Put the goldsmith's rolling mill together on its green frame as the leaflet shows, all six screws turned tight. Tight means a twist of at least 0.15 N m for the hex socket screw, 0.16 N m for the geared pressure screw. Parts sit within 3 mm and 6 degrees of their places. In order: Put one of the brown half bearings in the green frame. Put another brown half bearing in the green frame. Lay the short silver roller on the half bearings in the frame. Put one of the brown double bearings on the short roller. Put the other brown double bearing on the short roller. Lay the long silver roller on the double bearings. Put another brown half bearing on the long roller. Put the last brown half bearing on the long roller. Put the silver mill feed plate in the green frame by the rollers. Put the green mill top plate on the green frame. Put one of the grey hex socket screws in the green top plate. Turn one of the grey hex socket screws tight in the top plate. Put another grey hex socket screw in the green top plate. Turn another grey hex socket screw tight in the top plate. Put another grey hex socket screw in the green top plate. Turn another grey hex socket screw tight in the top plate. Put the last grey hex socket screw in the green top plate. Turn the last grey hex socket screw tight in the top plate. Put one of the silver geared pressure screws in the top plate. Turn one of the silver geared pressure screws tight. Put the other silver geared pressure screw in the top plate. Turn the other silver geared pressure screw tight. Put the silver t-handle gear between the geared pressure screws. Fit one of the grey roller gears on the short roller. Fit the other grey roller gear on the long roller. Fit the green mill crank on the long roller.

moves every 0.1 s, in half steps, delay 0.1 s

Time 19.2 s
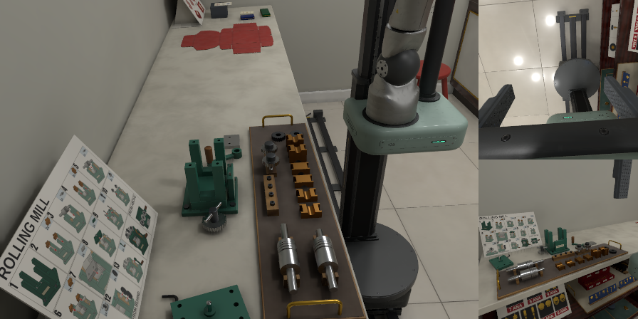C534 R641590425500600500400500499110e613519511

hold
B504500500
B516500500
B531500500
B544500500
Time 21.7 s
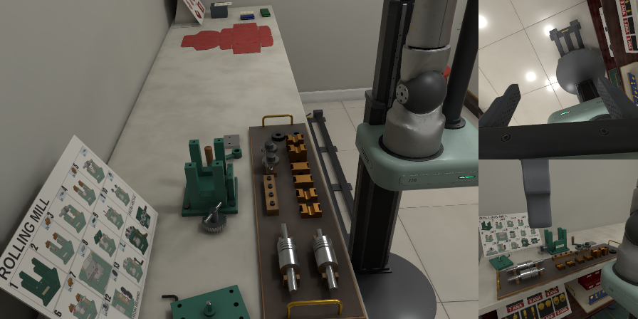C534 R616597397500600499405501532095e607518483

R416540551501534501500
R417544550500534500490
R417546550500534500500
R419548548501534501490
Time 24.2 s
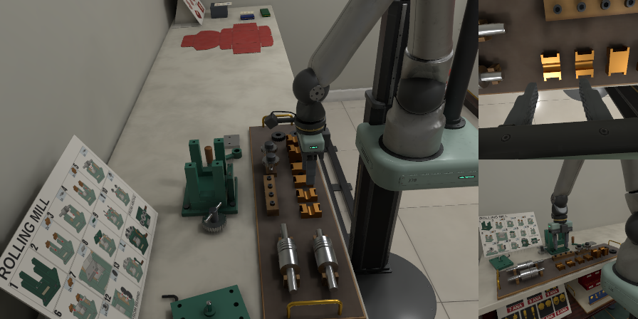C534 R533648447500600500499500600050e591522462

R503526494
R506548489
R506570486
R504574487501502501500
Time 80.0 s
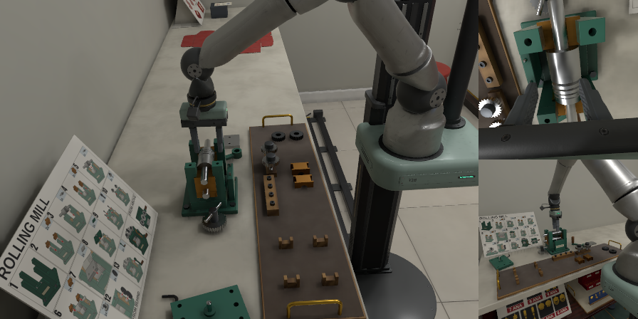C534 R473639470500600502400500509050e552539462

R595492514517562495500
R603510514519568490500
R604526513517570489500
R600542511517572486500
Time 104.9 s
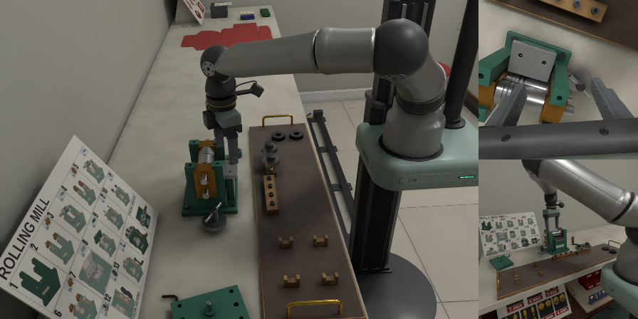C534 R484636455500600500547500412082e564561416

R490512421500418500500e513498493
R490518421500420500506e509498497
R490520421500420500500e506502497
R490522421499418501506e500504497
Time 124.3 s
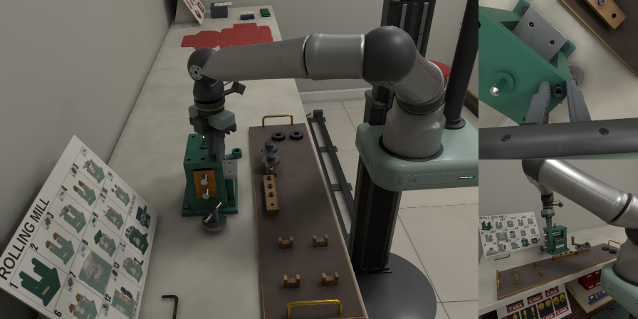C534 R478636455500600500579500439019e559563418

R499500499500390500500
R500500500500392500500e502466528
R499500501500392500500
R500500500500390500500
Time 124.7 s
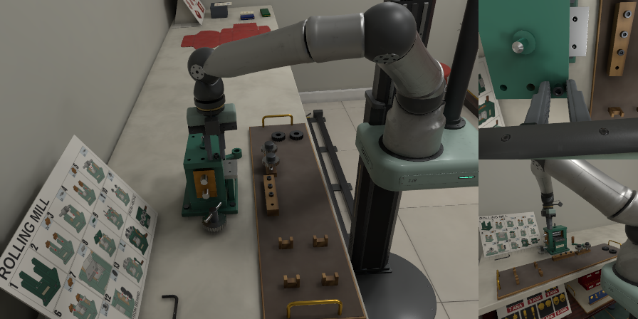C534 R478636455500600500599500517019e560556424

R500498500500390500500e501470533
R500498500500390500500
R500500500500390500500
R500500500500392500500
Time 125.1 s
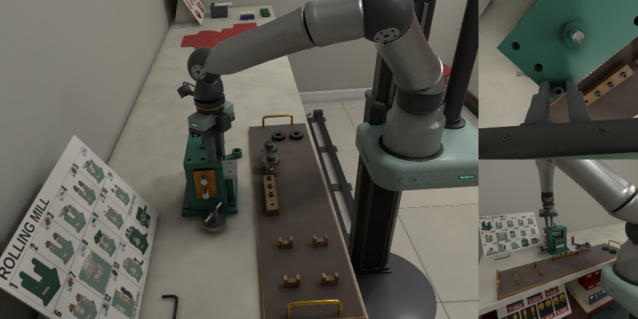C534 R478636455500600500561500579019e560549432

R501500499500392500500e501478533
R500500500500390500500
R501500501500390500500
R500498500500392500500
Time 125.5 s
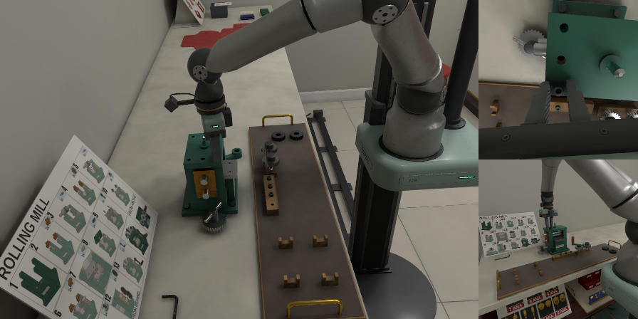C534 R478636455500600500473500596019e560543440

R500500500500392500500e497484531
R500500500500390500500
R500500500500390500500
R500500500500390500500
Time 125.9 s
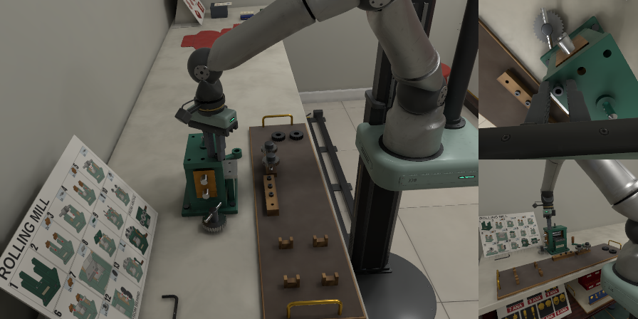C534 R478636455500600500410500544019e559539448

R500500500500392500500
R500500500499392499500e497492525
R500500500497390500500
R500500500499398501500
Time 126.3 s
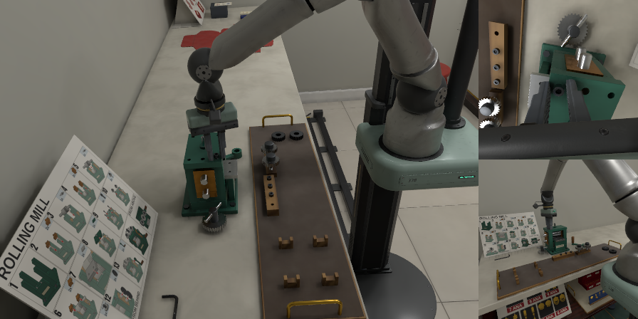C534 R478636455500600500407500464019e558537454

R501500501500438500500
R500500500500478500500
hold
R500498500500502500481
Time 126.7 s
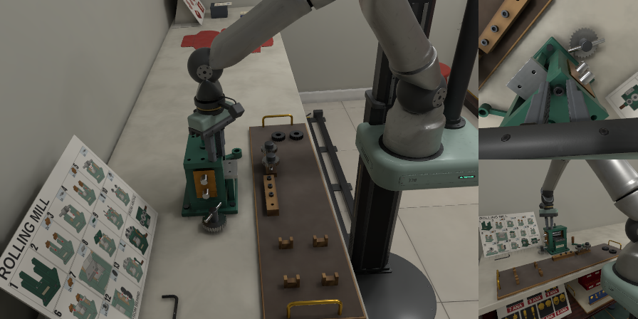C534 R478636455500600500436500423019e558536458

hold
hold
hold
R500500500500508500500
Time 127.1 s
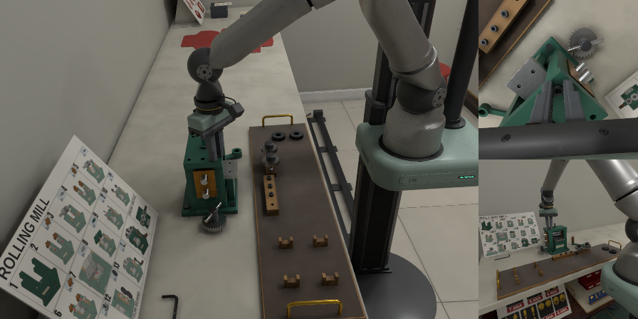C534 R478636455500600500435500424012e558536458

R500500500500546500500
R500500500500586500500
R500500500500606500500
R500500500500610500500e505512465
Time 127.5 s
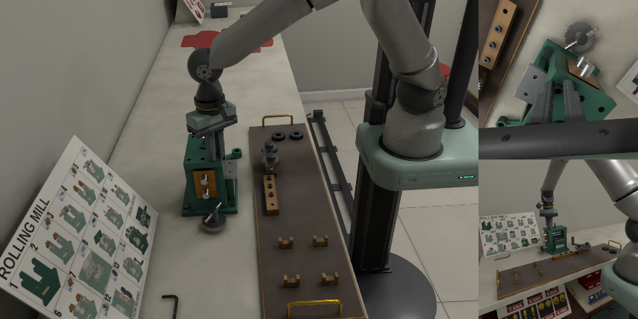C534 R478636455500600500413500450012e558536456

R500500500501610499500
R500500500501608499500
R500500500500608500500
R500500500500610500500
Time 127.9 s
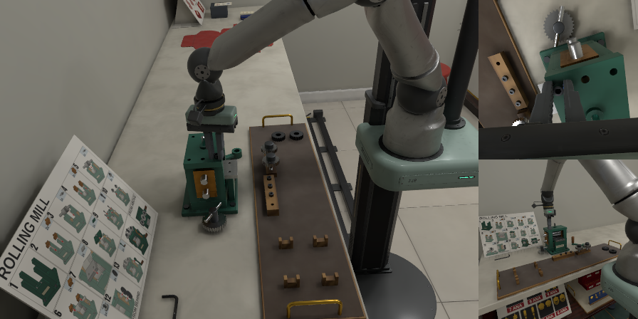C534 R478636455500600500405500531012e559539449

R500500500500610500500e503518460
R500500500500608500500
R500500500501608499500
R500500500500610500500
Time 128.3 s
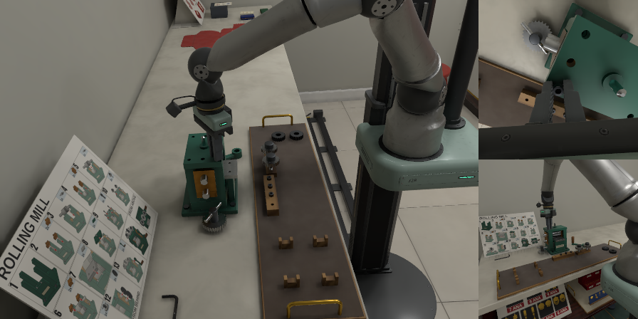C534 R478636455500600500459500591012e560542441

R500500500500610500500e501526460
R500500500500610500500
R500500500500610500500
R500500500500608500500
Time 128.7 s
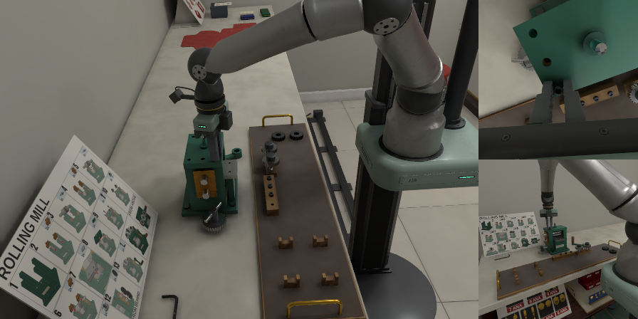C534 R478636455500600500540500591012e560548433

R500500500501608499500e498534463
R500500500501610499500
R500498500500610500500e498536466
R500498500500608500500
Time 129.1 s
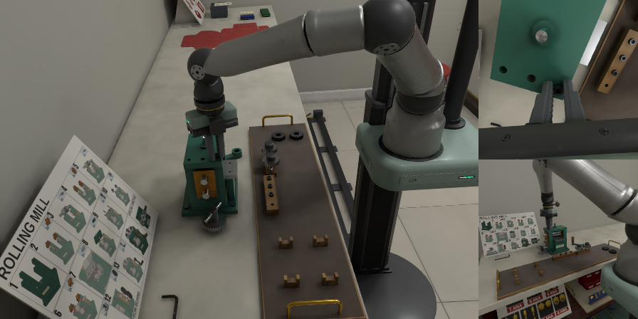C534 R478636455500600500591500541012e560554425

R501498501500608500500
R501498501500610500500e496536470
R501498501500610500500
R500498500501610499500
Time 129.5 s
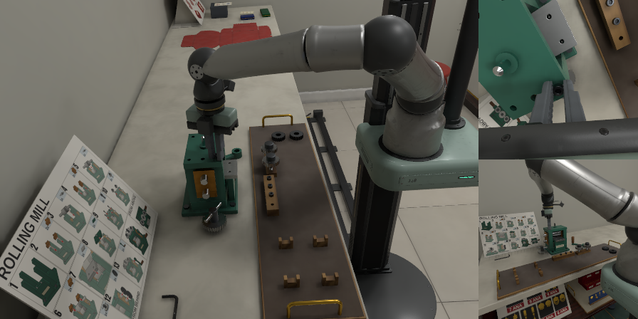C534 R478636455500600499587500451012e559562419

R501498501501610499500e493538479
R500498500501602499500
R500498500500562500500
R500498500500522500500
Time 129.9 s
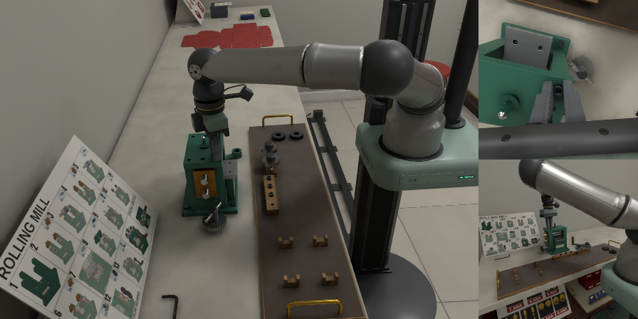C534 R478636455500600500524500403012e558570414

hold
hold
R500498500500498500510
R500498500500498500507
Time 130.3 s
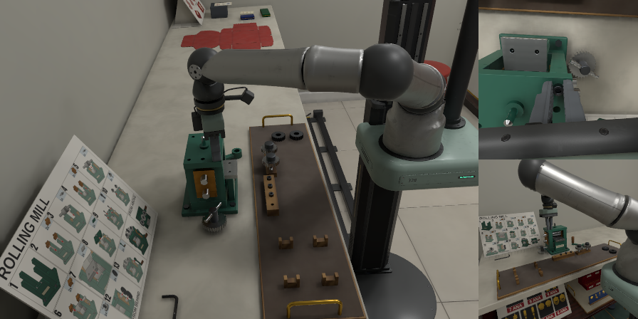C534 R478636455500600500514500401012e558570414

R501500501500492500500
R501500501500454500500e503490506
R500500500500414500500
R500500500500394500500
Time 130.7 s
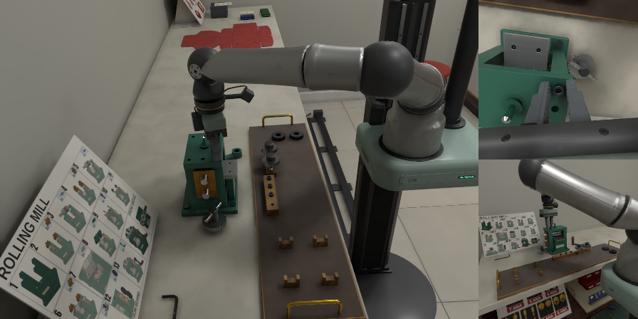C534 R478636455500600500530500405019e558569415

R500500500500390500500e505466520
R500500500500390500500
R500500500499390501500
R500500500499392501500e505466526
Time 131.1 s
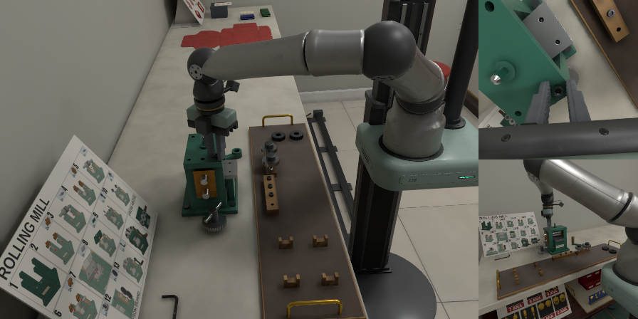C534 R478636455500600500590500457019e559562419

R500500500500392500500
R500500500500390500500
R501498501500390500500e502468531
R500498500500390500500
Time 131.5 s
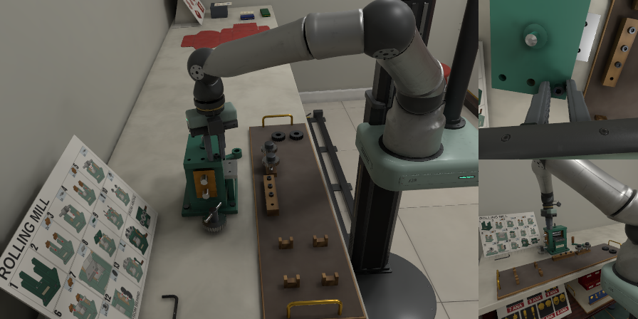C534 R478636455500600500596500527019e560554426

R499500499500390500500
R499500501499392501500
R500500500500392500500e501476533
R501500499500390500500
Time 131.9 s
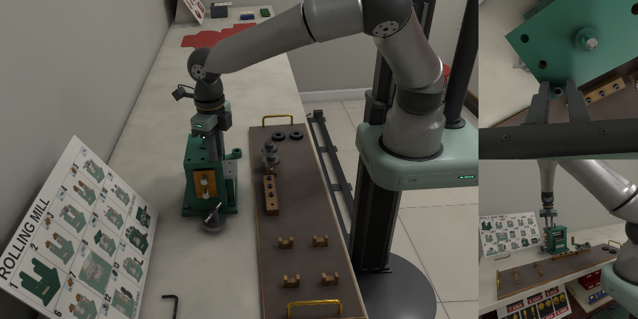C534 R478636455500600500535500594019e560547434

R501500499500390500500
R500498503500390500500e500480534
R500500500500392500500
R500500500500392500500
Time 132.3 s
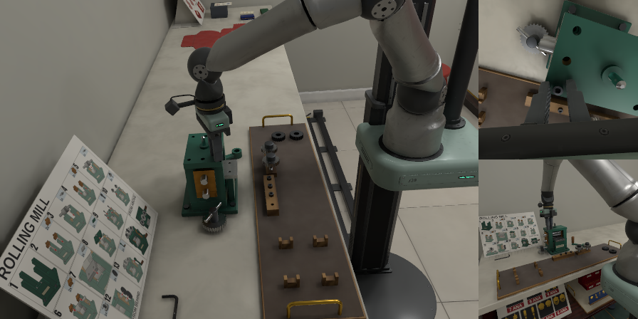C534 R478636455500600500453500588019e560542442

R500500500499390501500
R500500500499390501500
R500500500500392500500e497490525
R500498500500392500500
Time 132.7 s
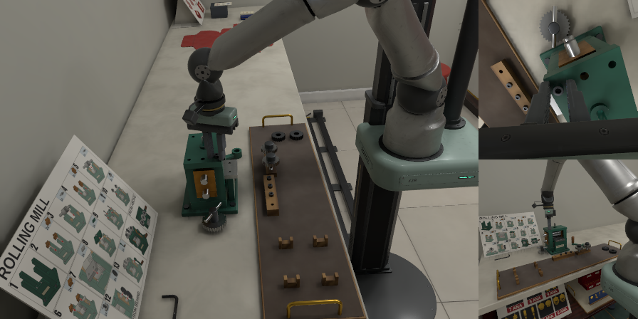C534 R478636455500600500403500524019e559538450

R500500500500390500500
R501500501500390500500
R500500500500398500500
R499500499500438500500
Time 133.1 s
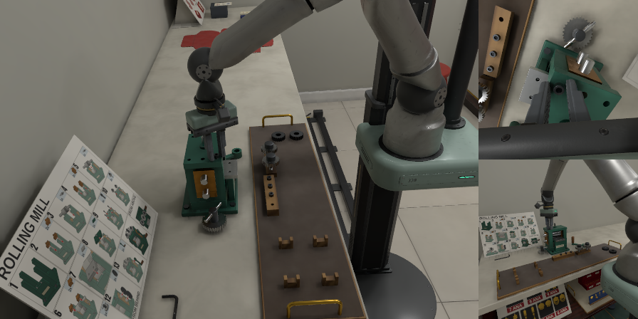C534 R478636455500600500417500445019e558536456

R500500500499480501500
R501500499
R500500500500500500481
hold
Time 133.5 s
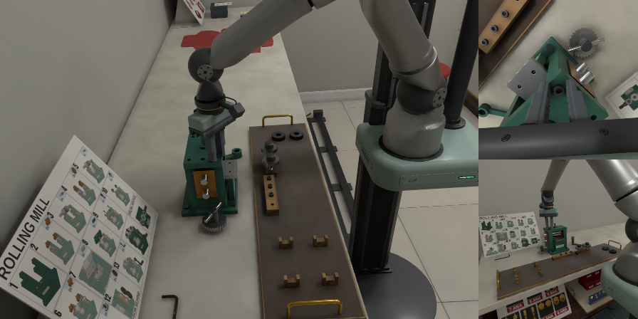C534 R478636455500600500435500424019e558536459

hold
hold
R500500500500508500500
R500500500500546500500
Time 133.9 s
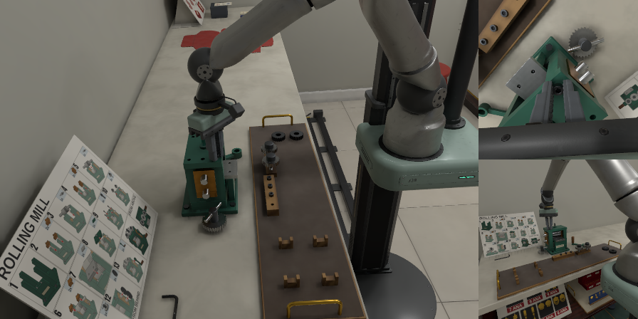C534 R478636455500600500435500424012e558536459

R501500501500588500500
R500500500500606500500e505510465
R500500500501610499500
R500500500501610499500
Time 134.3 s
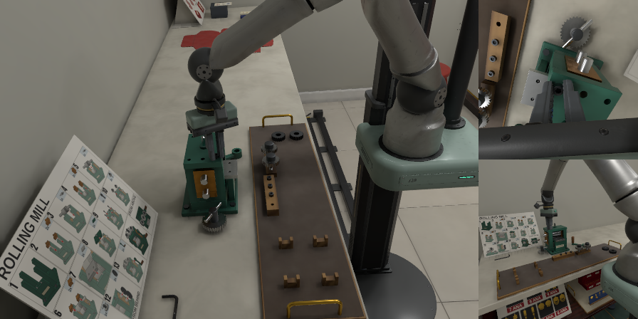C534 R478636455500600500409499460012e559537454

R500500500500608500500
R500500500500608500500
R500500500500610500500e503516463
R500500500500610500500
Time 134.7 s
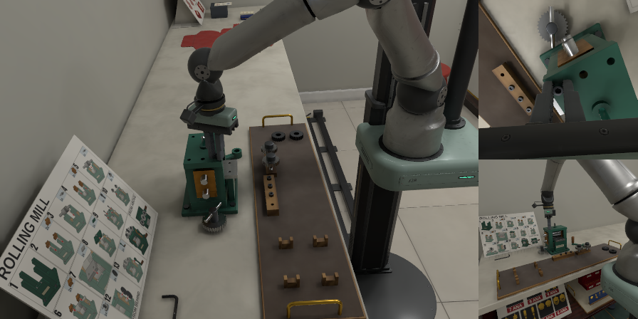C534 R478636455500600500408500540012e560539447

R500500500500610500500
R500500500500610500500
R500500500500608500500e501524460
R500498500500608500500
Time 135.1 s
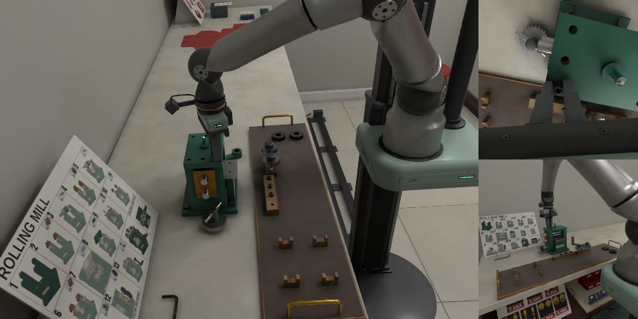C534 R478636455500600500479500598012e560543439

R500498500500610500500
R500498500500610500500e499530462
R500498500500610500500
R500498500500608500500
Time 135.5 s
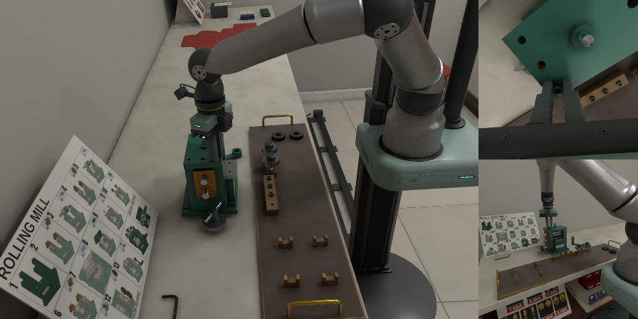C534 R478636455500600500558500581012e560549431

R500498500500610500500e496534467
R500498500500610500500
R501498501500610500500
R501498501500608500500e495538469
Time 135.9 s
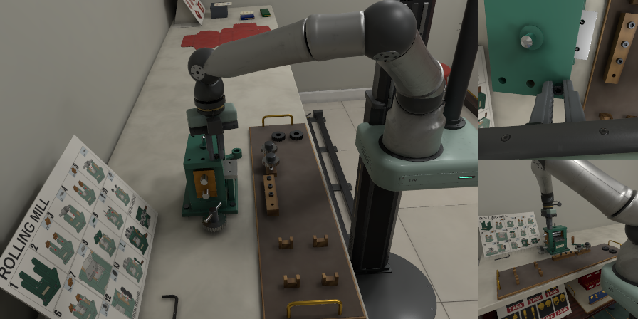C534 R478636455500600500599500511012e560556424

R501498501501608499500
R501498501501610499500
R501498501500610500500e495536477
R501498501500610500500
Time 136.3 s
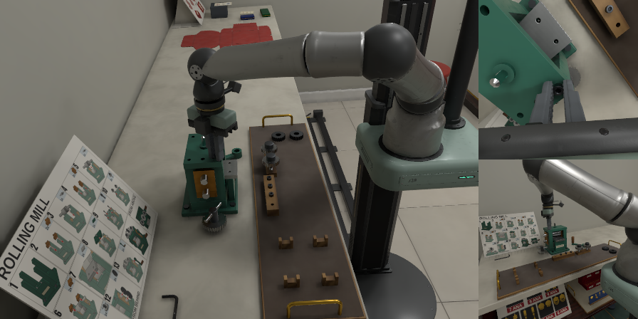C534 R478636455500600500575500434012e559564417

R501498501500602500500
R501498501501562499500
R501498501501522499500
R500498500500504500500
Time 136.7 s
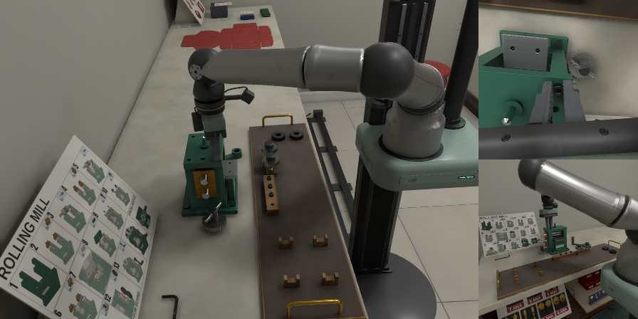C534 R478636455500600500517500401012e558570414

hold
R500498500500500500510
R500498500500500500507
hold
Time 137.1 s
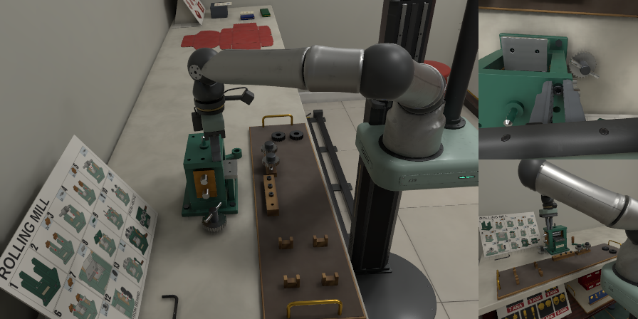C534 R478636455500600500515500401021e558570414

hold
R500500500500492500500e499504499
R501500501500454500500e501492504
R500500500500412500500
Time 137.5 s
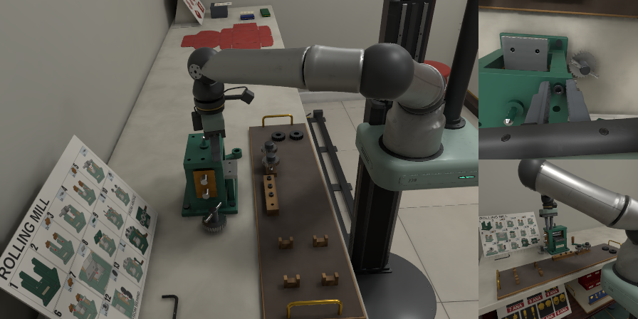C534 R478636455500600500517500401019e558571414

R500500500500394500500
R500500500500390500500e504466521
R500500500500390500500
R500500500500390500500
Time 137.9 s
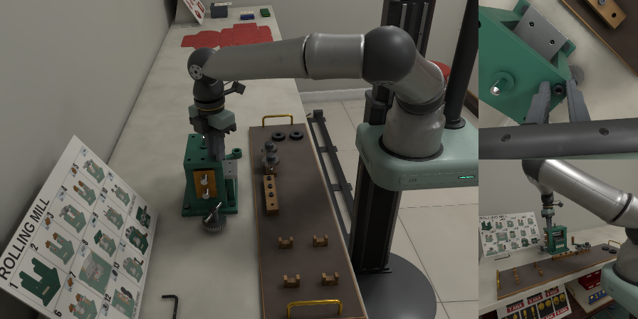C534 R478636455500600500579500439019e559564418

R500498500500390500500e504466527
R500498500500390500500
R500500500500392500500
R501500501500392500500e501468530
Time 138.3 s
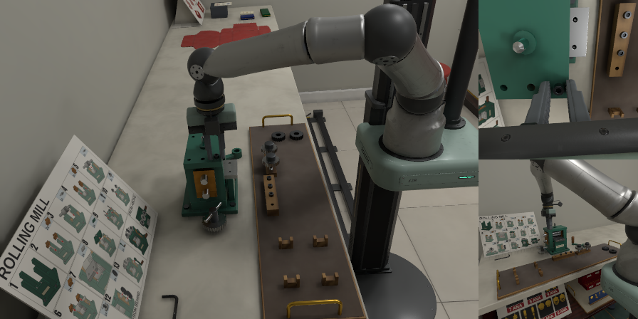C534 R478636455500600500600500507019e560556424

R500500500500390500500
R500500500500390500500
R500498500500390500500e501474535
R500500500500390500500
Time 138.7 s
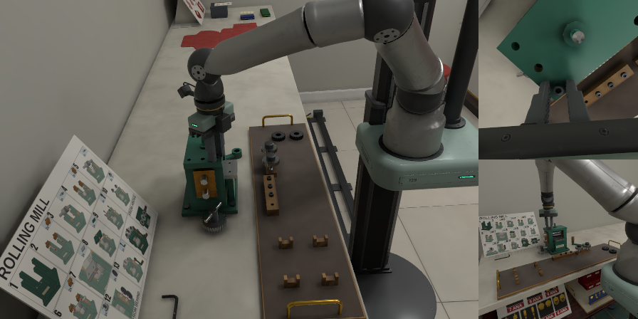C534 R478636455500600500553500585019e560549432

R500500500500392500500
R500498500500392500500e497478534
R500500500500390500500
R500500500500390500500
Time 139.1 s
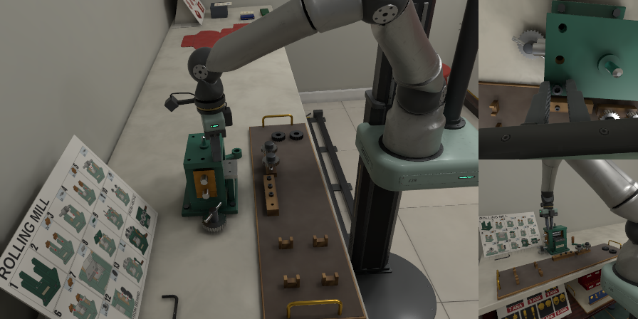C534 R478636455500600500473500596019e560543439

R501500501500392500500
R500500500500392500500e497486531
R499500499500390500500
R500500500500390500500
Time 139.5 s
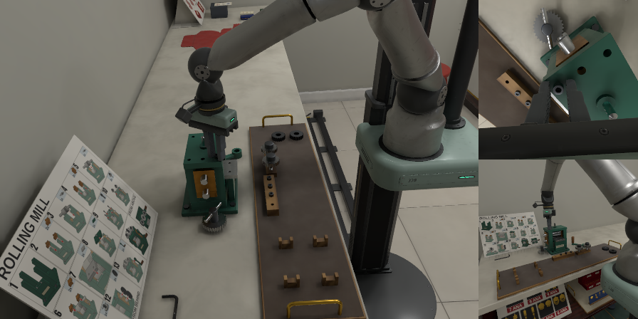C534 R478636455500600500411500545019e560539447

R500498500500392500500
R500500500500392500500
R500500500500390500500e497492525
R501500501500398500500
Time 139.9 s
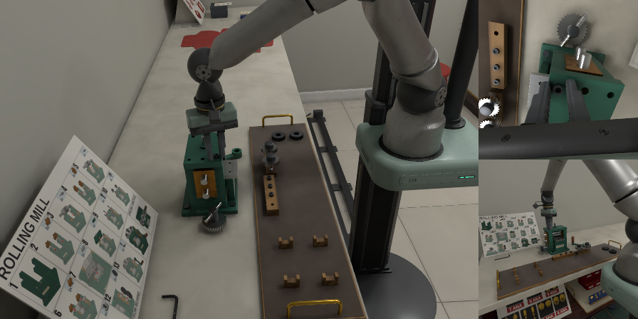C534 R478636455500600500407500464019e559537455

R501500499500438500500
R500500500499478499500
hold
R500500500500500500481
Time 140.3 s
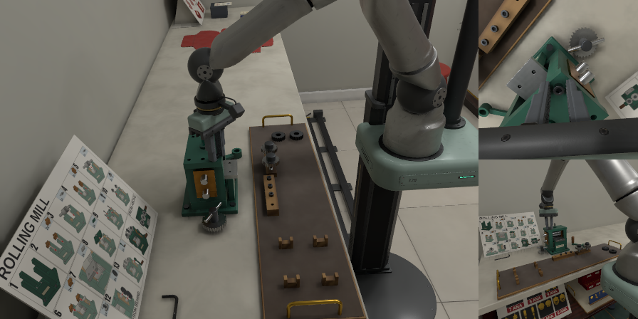C534 R478636455500600500435500424019e558536458

hold
hold
hold
R500500500500508500500
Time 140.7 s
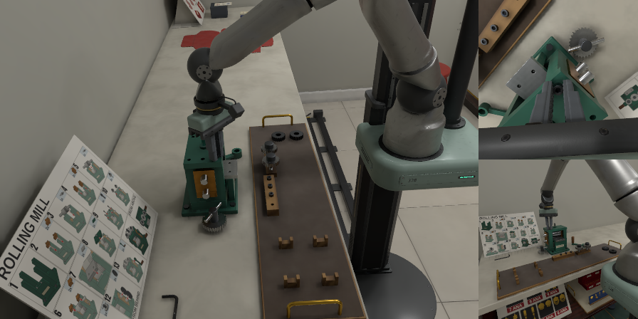C534 R478636455500600500436500424012e558536458

R501500501500548500500
R500500500500588500500
R500500500500606500500
R500500500500610500500e506510466
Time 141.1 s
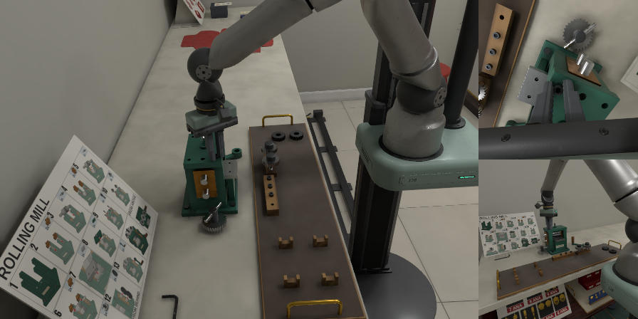C534 R478636455500600500409500459012e558537456

R500500500500610500500
R500500500500608500500
R500500500501608499500
R500500500501610499500e503518460
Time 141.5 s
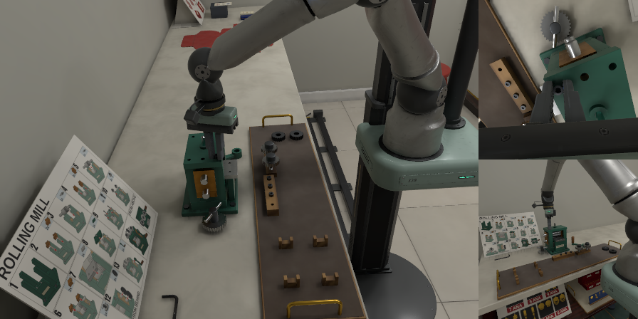C534 R478636455500600499405500531012e559539449

R500500500500610500500
R500500500500610500500
R500500500500610500500
R500500500501608499500e502524459
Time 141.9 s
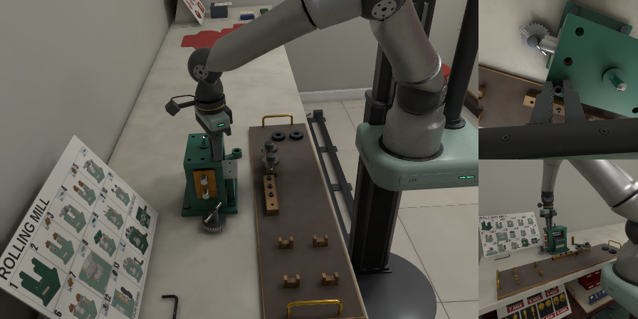C534 R478636455500600500469500595012e560542441

R500498500501608499500
R500498500500610500500
R500498500500610500500e502530462
R500498500500610500500
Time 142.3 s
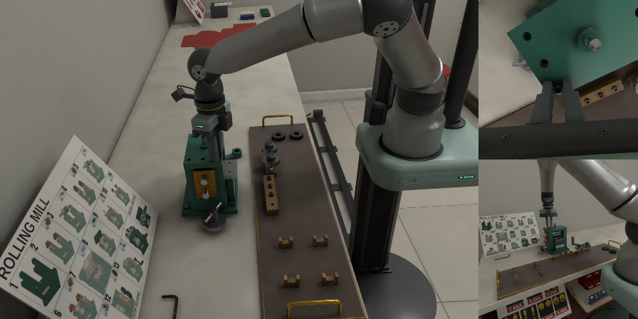C534 R478636455500600499550500587012e560548433

R500498500503608500500
R500498500501608499500
R500498500500610500500e498536466
R501498501500610500500
